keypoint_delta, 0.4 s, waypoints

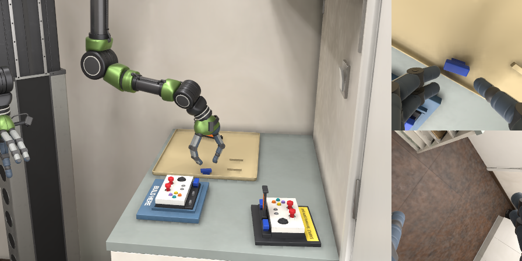R -492 530 1269, 37 82 -45, 52 -58 -63, 126, tips 0 -75 146, 12 74 147, -12 74 147. L 39 644 1596, 0 98 -18, 94 6 34, 41, tips 0 30 145, 12 -28 147, -12 -28 147. Base. Camera 1534, 0 32 95, 100 0 0

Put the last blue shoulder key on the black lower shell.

R500500500i500500500m500500500 L499529493503501502495501499i500500500m500500500 B500500500
